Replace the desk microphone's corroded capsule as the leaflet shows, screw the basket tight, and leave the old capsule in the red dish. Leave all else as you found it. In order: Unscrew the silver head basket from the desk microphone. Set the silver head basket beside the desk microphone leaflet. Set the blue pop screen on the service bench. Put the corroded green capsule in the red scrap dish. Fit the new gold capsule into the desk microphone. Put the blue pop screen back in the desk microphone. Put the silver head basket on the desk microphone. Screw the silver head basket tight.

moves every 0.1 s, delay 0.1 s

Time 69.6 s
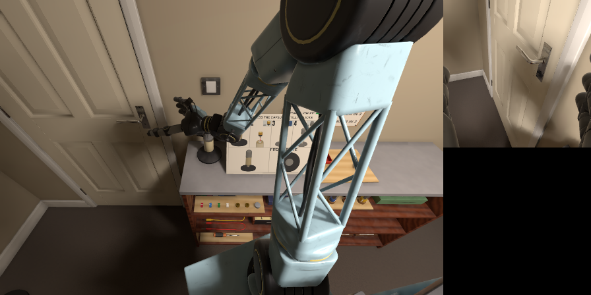C547 R444617399411519542542496590152t500408676i530590678m500590678r470590678e531510307

hold
R504501502493502499500t500503500i500497500m500497500r500497500
R511503506483504497500t500507500i500493500m500493500r500493500
R515503507477507496500t500510500i500490500m500490500r500490500
R515502508475509496500t500510499i500490499m500490499r500490499
R512502507476509496500t500509499i500490499m500490499r500490499
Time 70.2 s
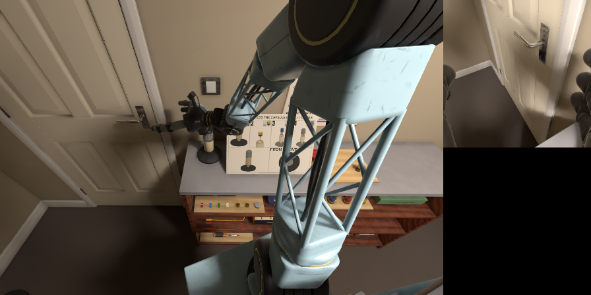C547 R449619401416535542550520584139t500418676i530579678m500579678r470579678e532508300

R511502506478509496500t500508500i500490500m500490500r500490500
R510502505480510496500t500507500i500490500m500490500r500490500
R509501505481511496500t500507500i500489500m500489500r500489500
R507502504482511496500t500507500i500488500m500488500r500488500
R507501505483511496500t500507499i500488500m500488500r500488500
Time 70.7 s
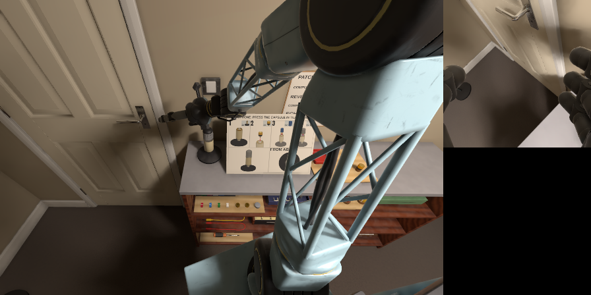C547 R455621404426555540566544561112t500428676i530563678m500563678r470563678e532506293

R507501504484510496500t500508499i500489500m500489500r500489500
R507501504485511496500t500509500i500489500m500489500r500489500
R507502504486512496500t500509500i500489500m500489500r500489500
R506501504487512496500t500510500i500489500m500489500r500489500
R506502504487512496500t500511500i500495500m500495500r500495500
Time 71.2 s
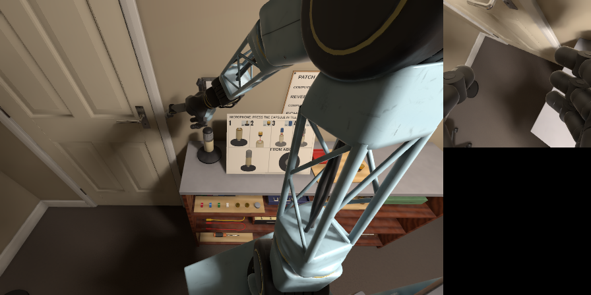C547 R458622406438570537579552534083t500440676i530546678m500546678r470546678e531506291

R506502504487512496500t500511500i500496500m500496500r500496500
R507502504487513496500t500510500
R506501504487514496500t500501500
R506502504488514495500t500501500e493501503
R507502505488515495500t500502500e490501503
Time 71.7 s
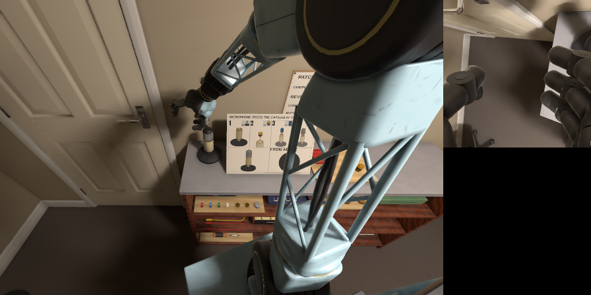C547 R462623408451581533586550503070t500449676i530543678m500543678r470543678e530506292

R507503504488517494500t500505500e489501505
R509503506487520494500t500505500e489501507
R510503507488521493500t500505500i500497500m500497500r500497500e490502509
R510503506489521493500t500513498i500493499m500493499r500493499
R510503506489521493500t500501500i500501500m500501500r500501500
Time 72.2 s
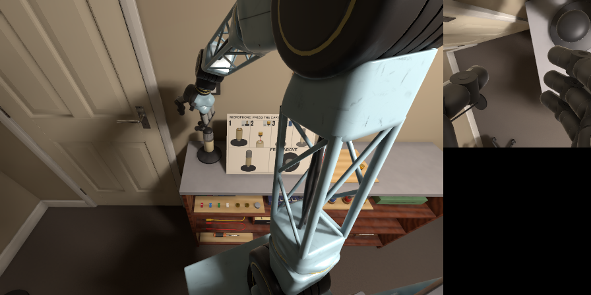C547 R467625411470591528586538465061t500456676i530540678m500540678r470540678e525507296

R511504507489523492500t500499500i500502500m500502500r500502500
R513505509490525491500
R516507510492522492500
R520508511495514494500
R519507509498507497500
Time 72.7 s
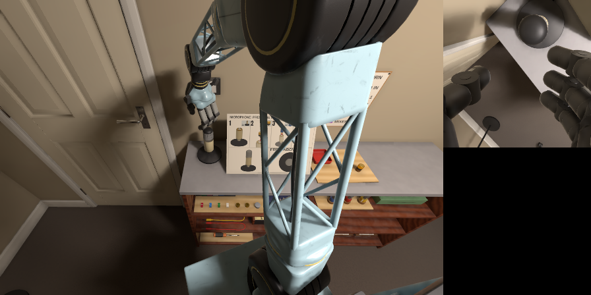C547 R475628415492598520570520431063t500456676i530542678m500542678r470542678e519510304

R511503505
hold
hold
R501510505497504499500
R503521509494509499500
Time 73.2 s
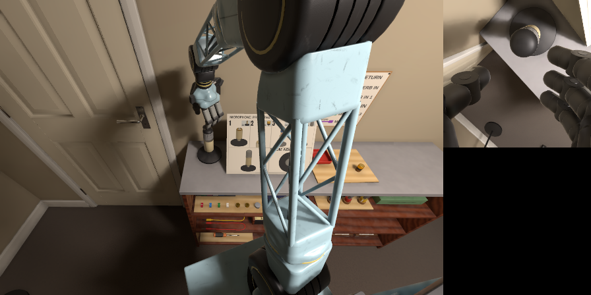C546 R478630418494598519567518428063t500456676i530542678m500542678r470542678e517511307

R503530514491514499500
R505531514490517499500
R504533512490518498500
R502535509491516498500
R501535505494510498500e479517525
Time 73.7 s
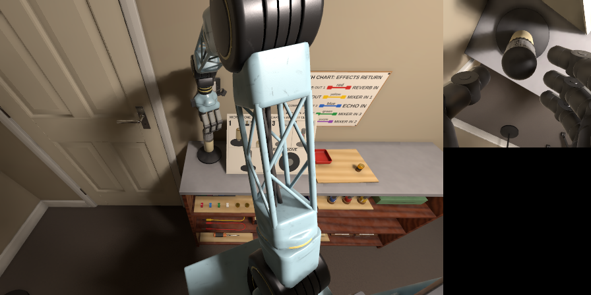C547 R480647423500600502544502410063t500456676i530542678m500542678r470542678e508519324

R500532502497504499500e477514514
R500526500e478510507
R500519500e486506504
R501510500
hold
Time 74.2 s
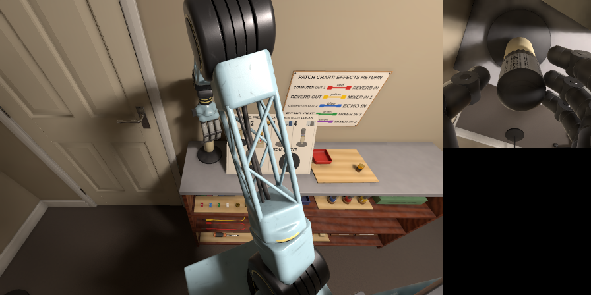C547 R480659423501600499540499409063t500456676i530542678m500542678r470542678e499524330

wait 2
Rt500503500i500497500m500497500r500497500
Rt500507500i500493500m500493500r500493500
Rt500510500i500490500m500490500r500490500
Rt500512500i500489500m500489500r500489500
R500500500t500512500i500488500m500501500r500488500
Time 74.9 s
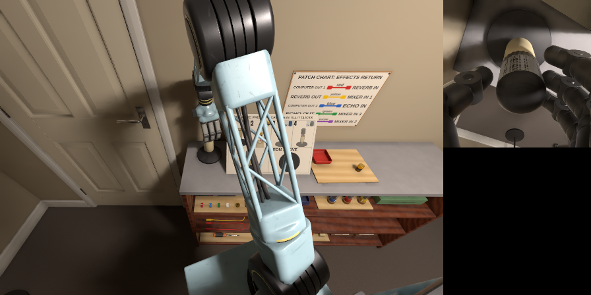C547 R480659423501600500541499409052t500462676i530535678m500537678r470535678e499524330

Rt500512500i500488500r500488500
Rt500499500i500488500r500488500
Rt500504498i500500499m500495499r500500499
Rt500513495i500498498m500488498r500498498
Rt500523492i500495497m500486498r500495497
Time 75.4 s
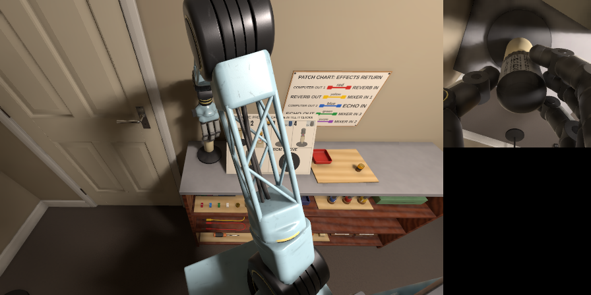C547 R480659423501600500541500409047t500468676i530522678m500538678r470522678e499524330

R500499499t500518494i500496498m500489498r500495498
R500497499t500519494i500496499m500487498r500495499
R500495499t500521493i500496499m500485497r500495499
R500493499t500524491i500494498m500484496r500494498
R501492498m500483496
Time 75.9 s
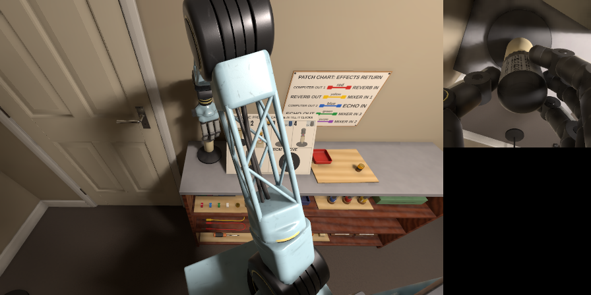C547 R480659423501600499541499409045t500471675i530520676m500538678r470521677e499524329

R501491498t500525491i500493498m500481496r500492498
hold
R500492500m500483496r500492497
hold
hold
hold
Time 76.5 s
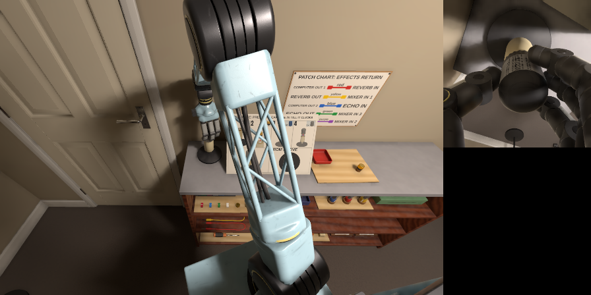C547 R480658423501600499541499409044t500471676i530519676m500539679r470521677e500524329

R500490499t500527489i500492498m500481496r500491497
R500488499t500528488i500492497m500480495
R500487499t500529488i500490497m500479495r500489496
R500487500
R500487500
hold
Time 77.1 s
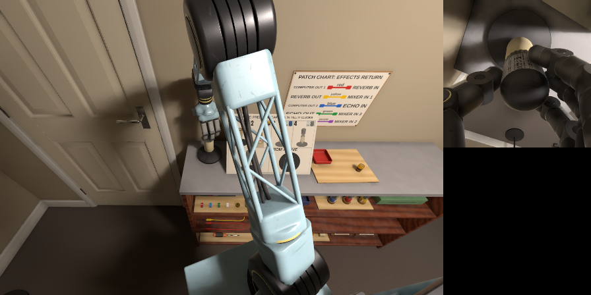C547 R480657423501600500541499409044t500473676i530520677m500540679r470521677e500523328

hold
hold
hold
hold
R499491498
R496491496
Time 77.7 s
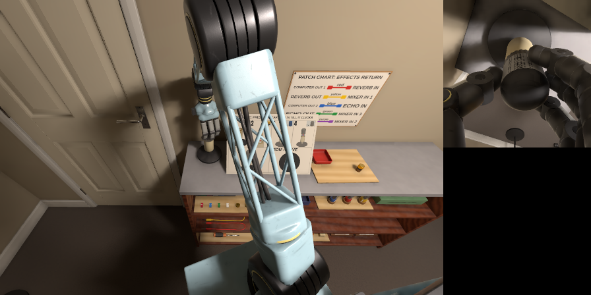C547 R480657423501600500540500409044t500473676i530520677m500540679r470521677e500523328

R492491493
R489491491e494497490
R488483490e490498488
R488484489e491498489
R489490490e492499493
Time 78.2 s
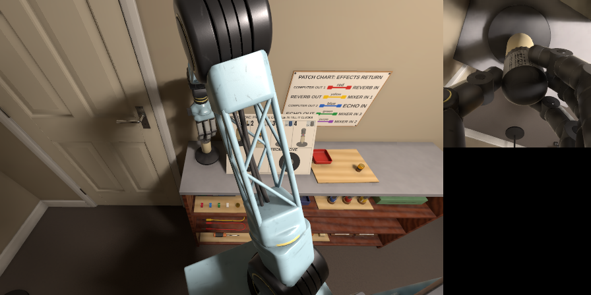C547 R475654419501600500541500409044t500474675i530520677m500540679r470520677e497522323

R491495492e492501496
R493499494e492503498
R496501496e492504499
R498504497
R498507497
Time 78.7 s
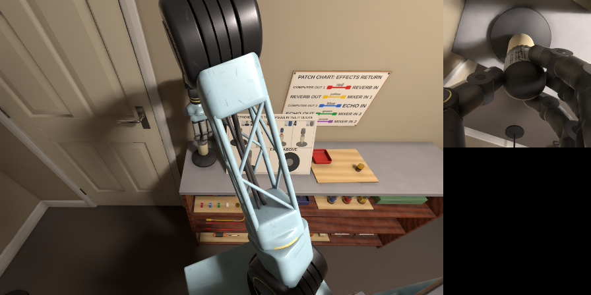C547 R472653418501600500541500409044t500474675i530520677m500540679r470519676e493522322

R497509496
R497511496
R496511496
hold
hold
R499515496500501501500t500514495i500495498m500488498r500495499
